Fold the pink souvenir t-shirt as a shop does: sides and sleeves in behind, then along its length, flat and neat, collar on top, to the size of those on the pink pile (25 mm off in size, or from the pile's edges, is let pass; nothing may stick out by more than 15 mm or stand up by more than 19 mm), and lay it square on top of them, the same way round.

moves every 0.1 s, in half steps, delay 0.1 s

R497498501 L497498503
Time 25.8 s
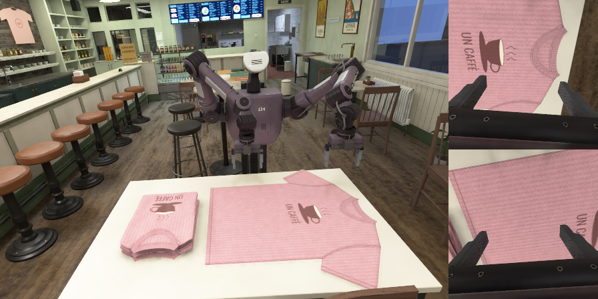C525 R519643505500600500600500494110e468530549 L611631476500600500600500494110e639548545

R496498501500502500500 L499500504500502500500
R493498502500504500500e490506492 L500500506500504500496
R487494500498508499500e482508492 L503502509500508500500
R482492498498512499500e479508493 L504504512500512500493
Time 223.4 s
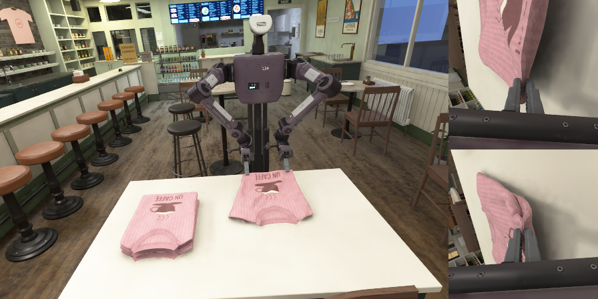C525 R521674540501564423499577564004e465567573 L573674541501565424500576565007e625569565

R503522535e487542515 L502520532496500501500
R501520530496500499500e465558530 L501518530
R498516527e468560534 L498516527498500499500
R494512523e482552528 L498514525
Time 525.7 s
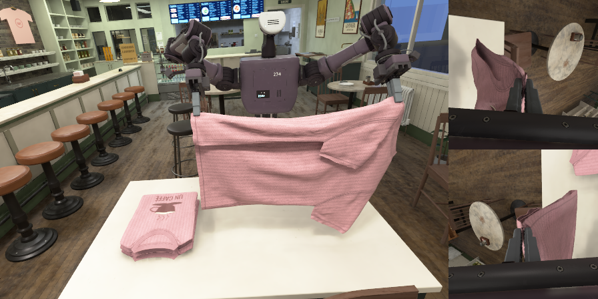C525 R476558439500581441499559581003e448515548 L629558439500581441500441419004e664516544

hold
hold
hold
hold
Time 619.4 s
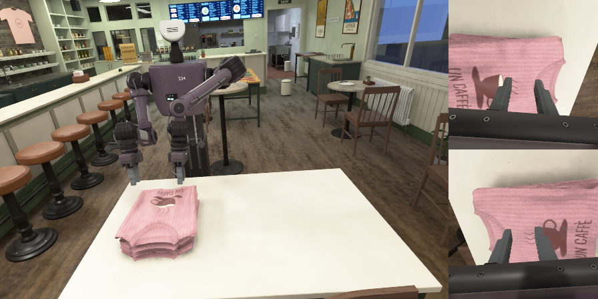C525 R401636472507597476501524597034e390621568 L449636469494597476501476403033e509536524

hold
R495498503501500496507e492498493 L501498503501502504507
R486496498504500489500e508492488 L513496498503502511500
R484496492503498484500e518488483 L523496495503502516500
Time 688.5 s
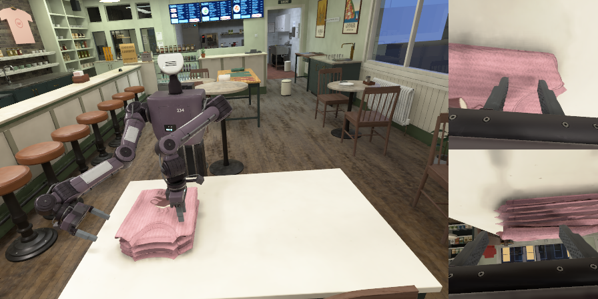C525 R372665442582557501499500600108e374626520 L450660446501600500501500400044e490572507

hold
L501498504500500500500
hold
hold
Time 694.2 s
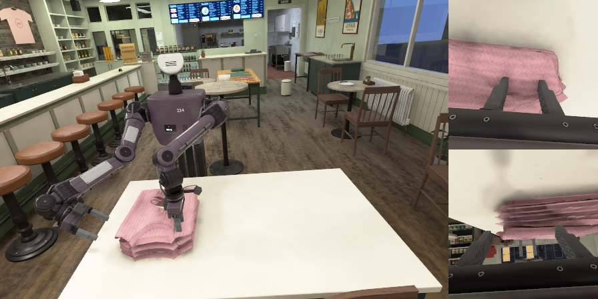C525 R372665442582557501498500600096e374625519 L447668443500600501501501400044e486578506

L514474509501500515500
R503498505500500500496 L521478513501500521523
L534482520500500525500
R503498503499500502495 L542482525499500527510
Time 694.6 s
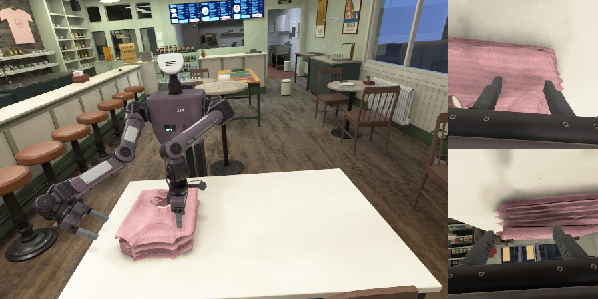C525 R372665442582557501498500600088e374625519 L449662445489599501501501400067e497575507

L548482526499500527500
R503498505500500500496 L550486527499500527510
R501498504 L546490528499502527500
R501498504500500500496 L539492528500502525504
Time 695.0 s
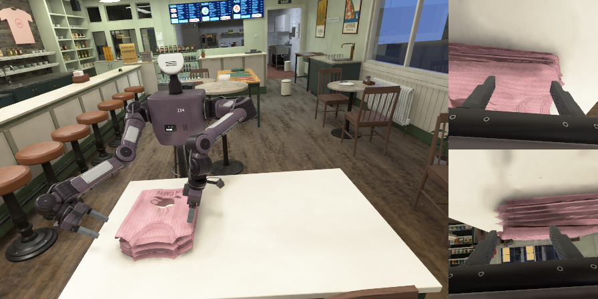C525 R373665442582557501498500600079e374626520 L459659450469595500501500400087e520576513

L532496525500500525500
R499500502500500500496 L528498524500500525505
R499498502 L527502521500500525500e544520531
R499498504498500499495 L522504522499500527504
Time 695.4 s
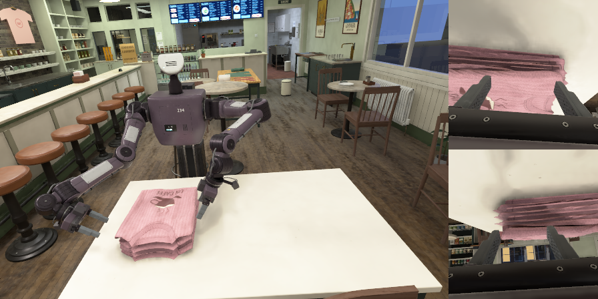C525 R373665442582557502498499600071e374625519 L467658455452587500500500400096e536581522

R501498504 L522506522499500527500
R501498504500500500496 L522508522500500525504
L520512521500500525500
R499498504500500500496 L517514520500500525503
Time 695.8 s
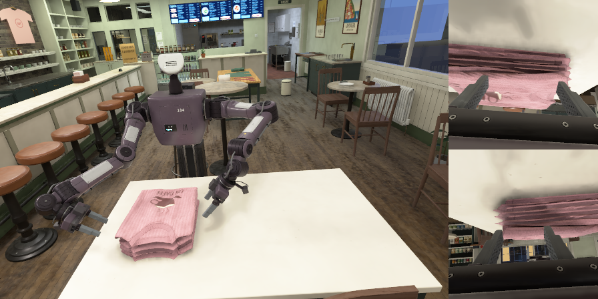C525 R373665442582557501498500600062e374625519 L472660459435576500501500400104e545586530

L513514519501500523500
R499498504500500500496 L511514516500500519500
L510512514499500515500
R499500504500500500495 L506510513500500513500
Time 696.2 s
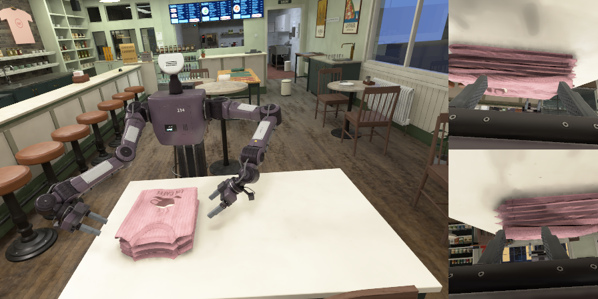C525 R373665442582557502498500600054e374625519 L476663463423564500500500400107e550592536

L503506509501500511500
L500504506
L499500504499500502500
hold
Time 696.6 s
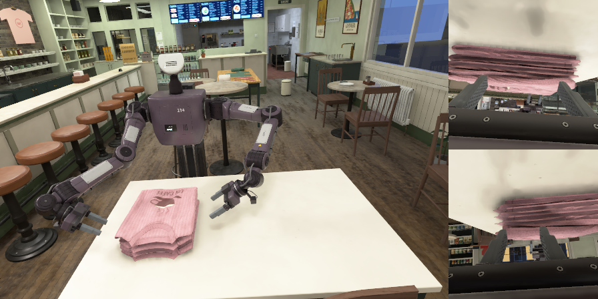C525 R373665442582557502498500600049e374625519 L477665464418558500500501400107e551594537

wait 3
L497498501
L496498501
L496498501
hold
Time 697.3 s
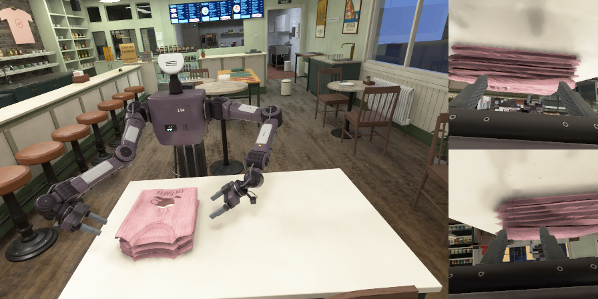C525 R373665442582557502498500600049e374625519 L477665464418558500500500400107e551594537

hold
hold
R497498501499500502500
R494504500497502508500
R489510496495504515500
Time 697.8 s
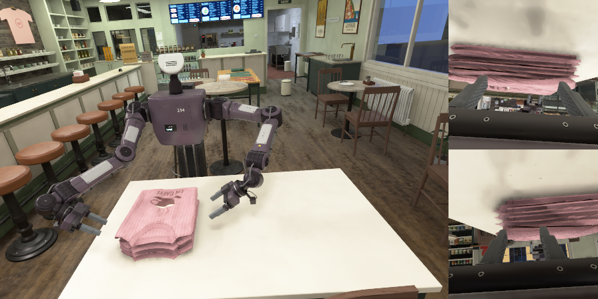C525 R372665442581558501498500600049e374625519 L476665464418558500500500400107e551594537

R484514492492504525500
R477512486489506532500
R477510482486506535500
R480502477479508537500e510518509
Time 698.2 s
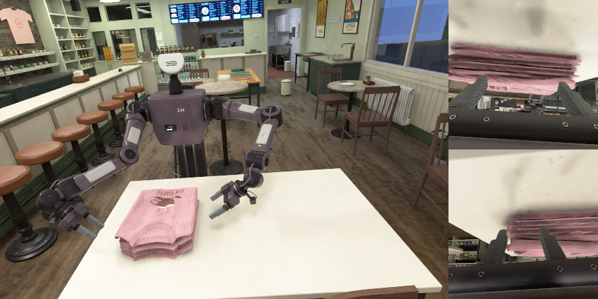C525 R368668439567574494502507600049e376629521 L476665464418558500500500400107e551594537

R488494473475508538500e513520511
R496484473470506539500e519520513
R508474475468504532500e520516515
R520466479468502525500e542532526 L497496503
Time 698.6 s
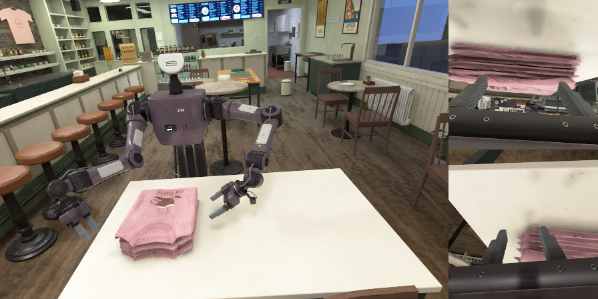C525 R367666433545586475502527596049e379634524 L476665464418558500500500400107e551594537

R532462485468500521500e550542540
R538462494470498515500e545534536
R540464499473494510500e534520526
R537472502479494506500e529512520
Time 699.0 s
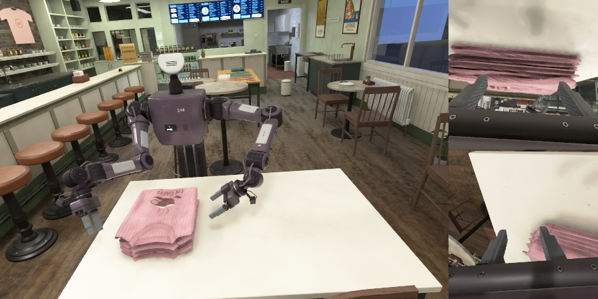C525 R374658429532584456495548588049e389642532 L476665464418558500500500400107e551594537

R497500501500500500500
hold
R487504502
hold
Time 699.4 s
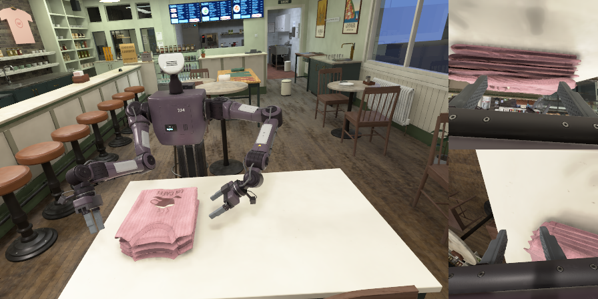C525 R375658429532583454494550587049e391643533 L476665464418558500500500400107e551594537

hold
hold
hold
hold
hold
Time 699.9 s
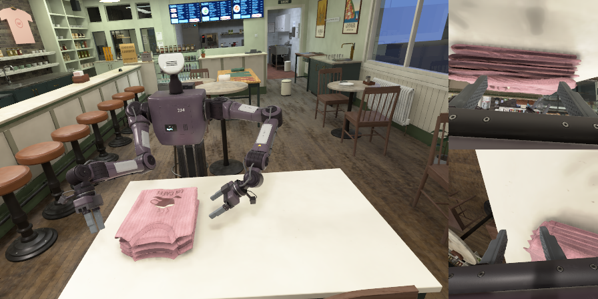C525 R376658429532583454494550587049e391643533 L476665464418558500500500400107e551594537

Re496490488
hold
Re496486486
hold
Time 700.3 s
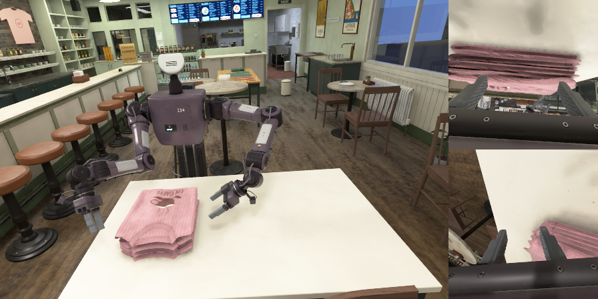C525 R375658429532583454494550586049e390642533 L476665464418558500500500400107e551594537

R497492503498498499500e497488489
R494484504496496501500e499492491
R494472506491494501500e502494494
R491462510487490500500
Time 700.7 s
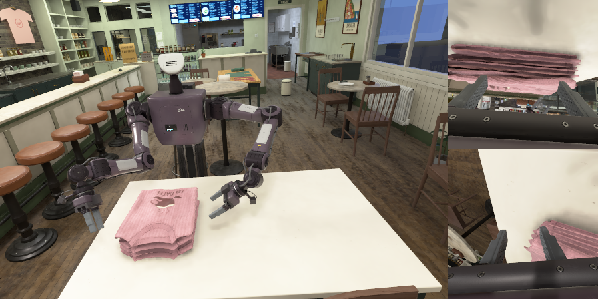C525 R375656429533582453493551585049e390641531 L476665464418558500500500400107e551594537

R491456510485488499500
R489456509485488499500
R491462508487490500500
R492470506490492499500
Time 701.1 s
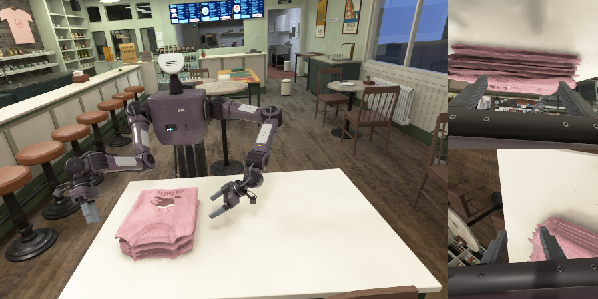C525 R373648431536577448486560579049e391640531 L476665464418558500500500400107e551594537

R494482504494494500500
R497492503
R499496504498500499500
hold
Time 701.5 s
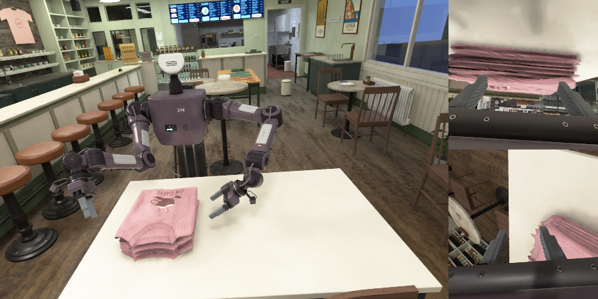C525 R372643431539575446482564575049e392639530 L476665464418558500500500400107e551594537

hold
hold
R496498501
R494494498501502503500
R492488497501504504500
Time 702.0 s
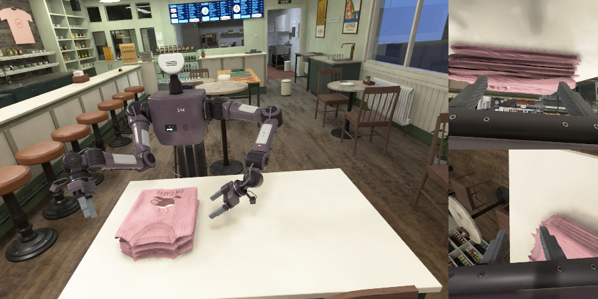C525 R372643431539574445483564575049e392639530 L476665464418558500500500400107e551594537

R491484495500506506500
R490480492501508509500
R490476492501508511500e483500494
R489474490500508513500e482500496
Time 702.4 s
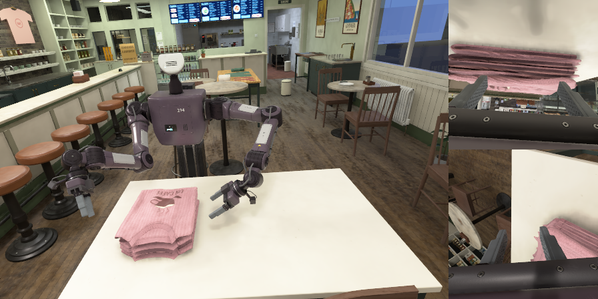C525 R371640430533577445483563576049e389639530 L476665464418558500500500400107e551594537

R489472488500510513500e478498495
R490470486499512515500e475496494
R494470487497514516500
R496470488497514516500
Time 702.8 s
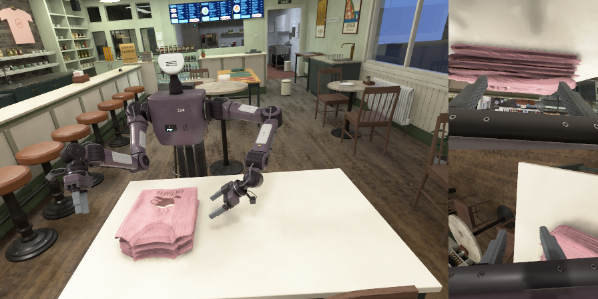C525 R369634427520580443482560578049e384639529 L476665464418558500500500400107e551594537

R497470489496514518500
R500474487496516520500
R504480489494516517500e462498500
R506486489494516517500e461500502
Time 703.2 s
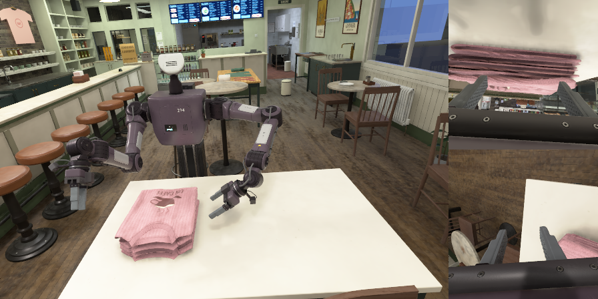C525 R369628423502580440483560578049e376639528 L476665464418558500500500400107e551594537

R509494492492514518500
R513504494492514518500
R514512496492514516500
R515520499491512516500e453488501
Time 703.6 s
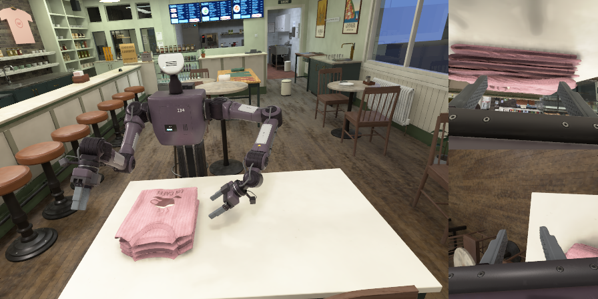C525 R371627421484575436483561577049e367639529 L476665464418558500500500400107e551594537

R517526499489510515500e451484501
R521532501487506515500e451480501
R532532498486500510500e457476496
R551524494482492504500e463468492
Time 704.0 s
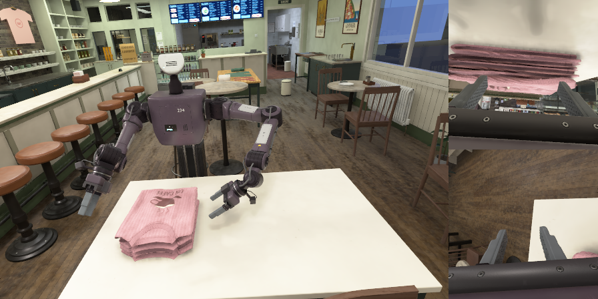C525 R376633420469567432481565573049e356636529 L476665464418558500500500400107e551594537

R573512488479482499500e467456485
R599498486482470492500e475442475
R620488493485458487500e480430470
R629484505493454483500e487422468
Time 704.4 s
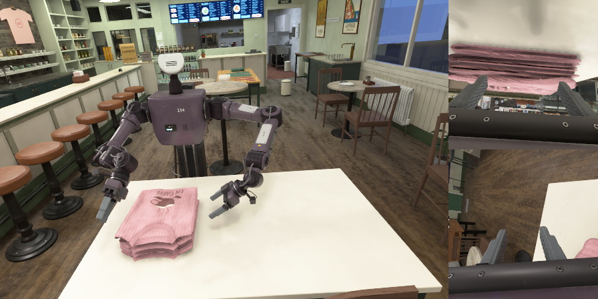C525 R392636417479556420472575560049e348626526 L476665464418558500500500400107e551594537

R620488521504454482500e495414469
R603498534513458485500e496414473
R573510545523464489500e498418480
R545520555530472493500e501418485
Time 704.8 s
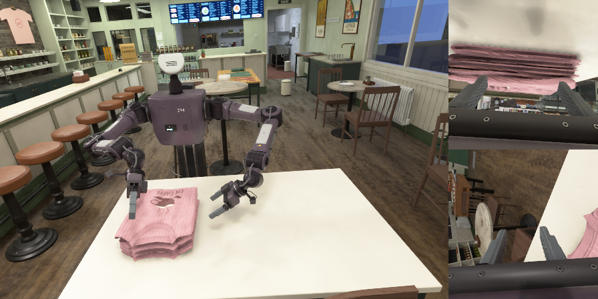C525 R417636421511558419462578550049e345609520 L476665464418558500500500400107e551594537

R515526558535482497500e497418489
R489528559539492498500e499422496
R467526561540502501500e499424502
R449522559541510503500e503432503
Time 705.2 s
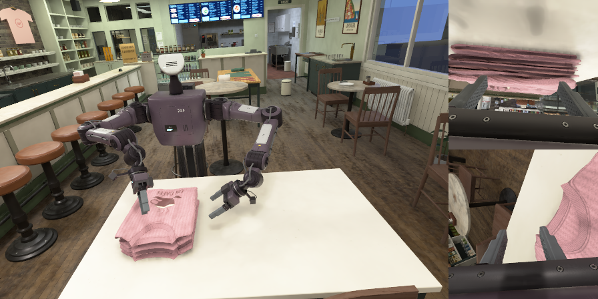C525 R421642432523575438457565563049e344591519 L476665464418558500500500400107e551595537

R437516557539516504500e502438507
R431510555536520506500e504444508
R430504553534524505500e506448508
R431496549532526504500e505450510
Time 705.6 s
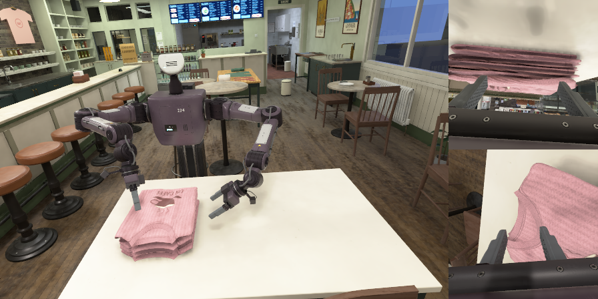C525 R408646445515591461464542583049e343577521 L476665464418558500500500400107e551594537

R434492546528526505500e505458510
R439490543525526506500e505466510
R447488539522526505500e508468509
R453486533518524504500e506472508
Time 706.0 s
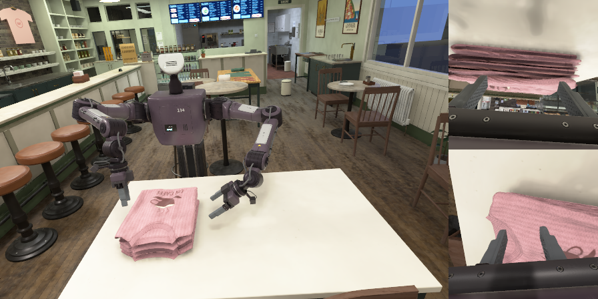C525 R394645454505598479481521596049e342567525 L476665464418558500500500400107e551594537

R462488527514520502500e504480508
R472490522510514501500e505486504
R480492517508510503500e506490502
R488494511504506501500e507494498
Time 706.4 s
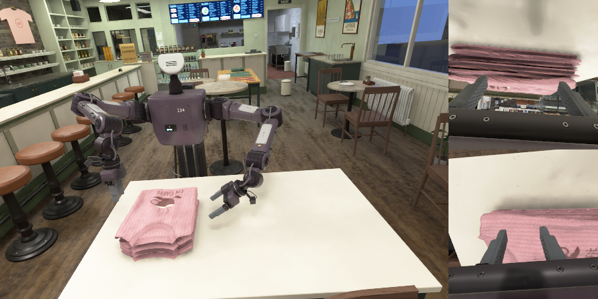C525 R386643460501599490496511599049e342562527 L476665464418558500500500400107e551594537

hold
R497498503
R497500503500500500500
hold
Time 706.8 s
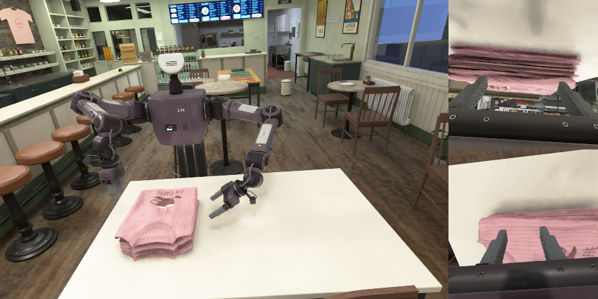C525 R384642461500600491499509600049e342561528 L476665464418558500500500400107e551594537

hold
hold
R499498502
R497498501
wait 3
R502504501500500500506
R507510498500500500518e518500491
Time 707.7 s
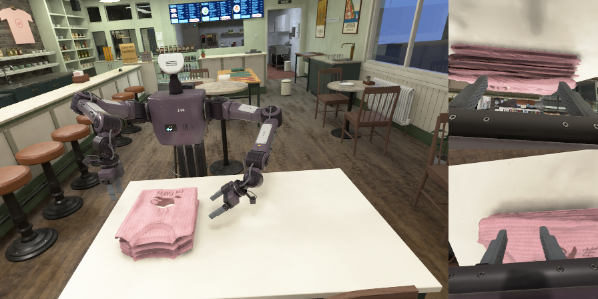C525 R384642461500600491499509600049e342561527 L476665464418558500500500400107e551594537

R514518496e523502487
R519522494502500501532
R519524494
R519526494503500499522
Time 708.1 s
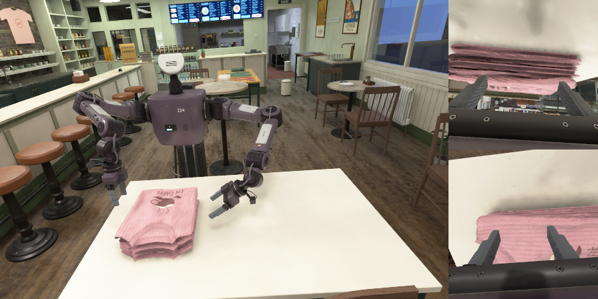C525 R388646459500600493499507600079e345562525 L476665464418558500500500400107e551594537

R518526496
R516524495502500501505
R514518496
R509512499
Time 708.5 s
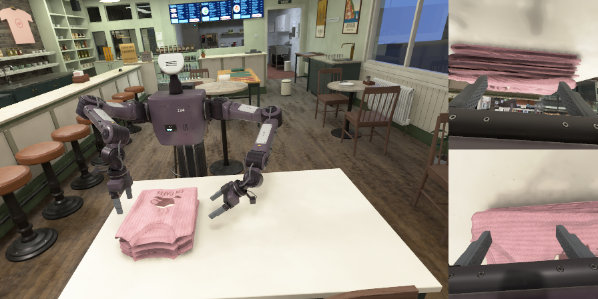C525 R392652458500600494499506600099e350565522 L476665464418558500500500400107e551594537

hold
R499500502501500498500
hold
hold
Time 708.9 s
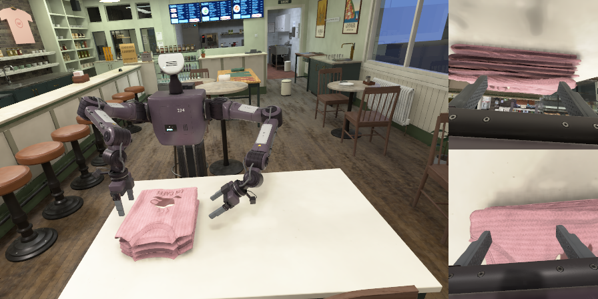C525 R393653457500600495499505600099e351566521 L476665464418558500500500400107e551594537

R497500495
R495502484
R492506474
R490508467
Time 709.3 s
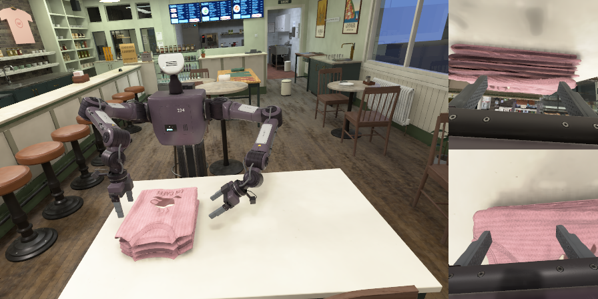C525 R393654454500600495499505600099e353567520 L476665464418558500500500400107e551594537

R491508463
R492506466
R492506472497500501500
R494504481
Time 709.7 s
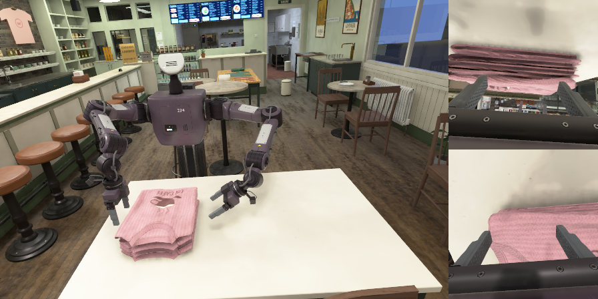C525 R391656446500600495499505600099e359569517 L476665464418558500500500400107e551594537

R496500492
hold
hold
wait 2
R493500502500500500496
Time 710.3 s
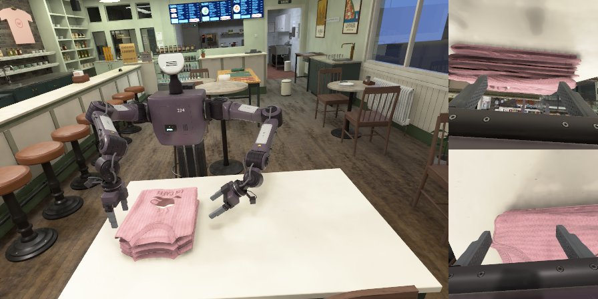C525 R391656444500600494499506600099e362571516 L476665464418558500500500400107e551594537

R485502499503500499484
R478506497
R474510496502500501469
R470514496504500499500
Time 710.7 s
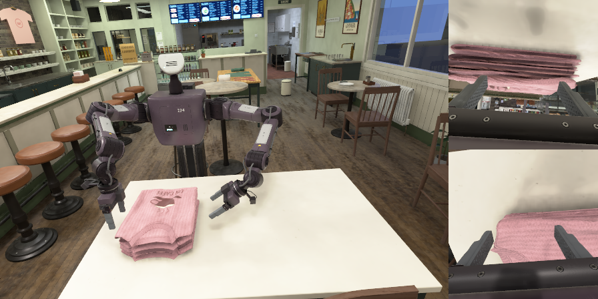C525 R388657443500600496499504600086e362572516 L476665464418558500500500400107e551594537

R470516496504500499473
R475518498504500499500
R479522501504500499497
R484526503
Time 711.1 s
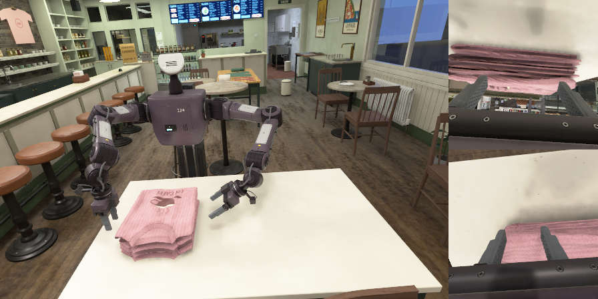C525 R382661442500600500499500600051e364575515 L476665464418558500500500400107e551594537

R488530504
R492532506
R494532504
R501530504
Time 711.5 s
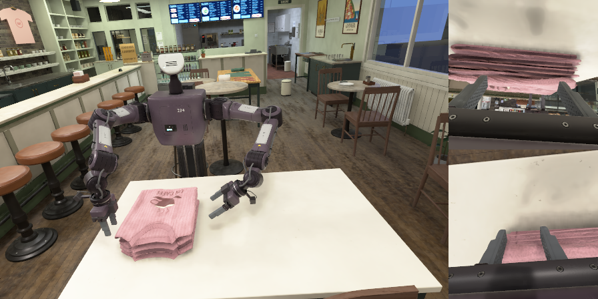C525 R380668442501600500499500600051e363579514 L476665464418558500500500400107e551594537

R505522504
R507514504
R507508504
R509502505500500500500
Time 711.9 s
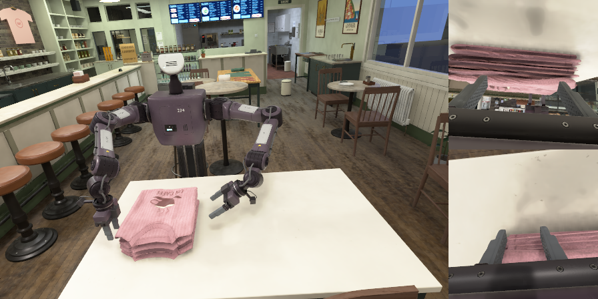C525 R381673442500600500499500600051e364582513 L476665464418558500500500400107e551594537

R511500504
R513500504
R511500506
R511498506
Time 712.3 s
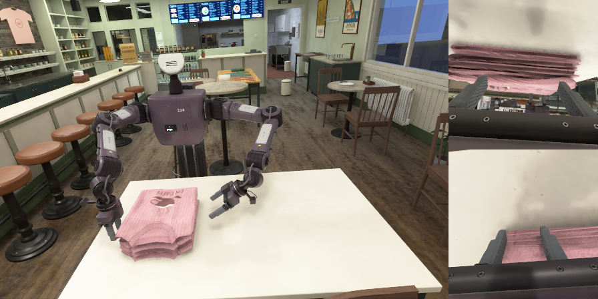C525 R384673441500600500499500600051e366583513 L476665464418558500500500400107e551594537

R511498506
R511498504
R511500504
R509500505
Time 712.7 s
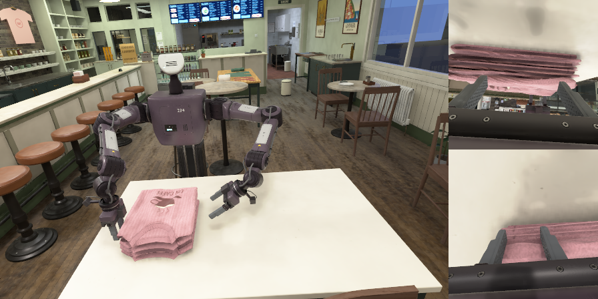C525 R387673441500600500499500600051e368583513 L476665464418558500500500400107e551594537

R509498505
R509498505
R509498505
R506498506
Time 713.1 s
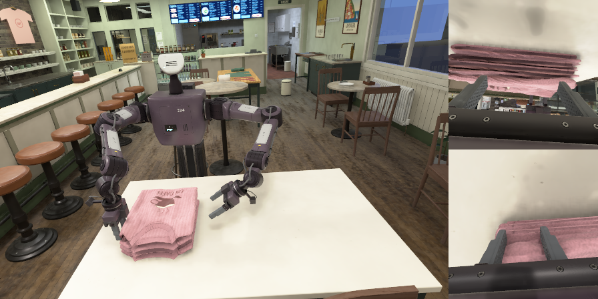C525 R390673441500600500499500600051e369583512 L476665464418558500500500400107e551594537

R504498506
hold
R501500504
hold
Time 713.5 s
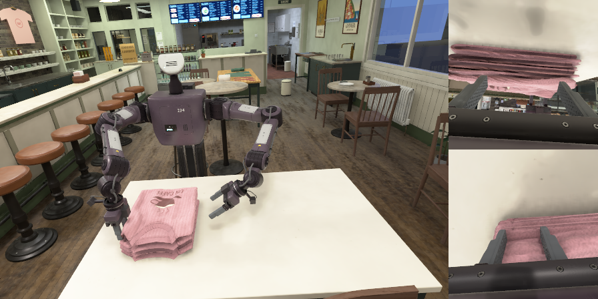C525 R391673442500600500499500600051e370583512 L476665464418558500500500400107e551594537

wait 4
R498498506
hold
hold
hold
R492500506
R485498506
